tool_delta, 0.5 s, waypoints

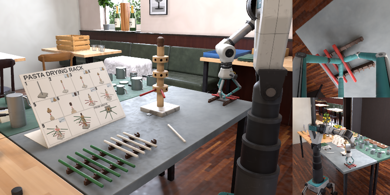R 458 467 1449, 8 99 9, -98 6 21, 4, tips 0 -5 166, 13 8 167, -5 2 167. Base. Camera 470, 0 29 96, 100 1 0

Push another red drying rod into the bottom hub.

R571553443493512499496t500505497i493496497m506497497 B500500500
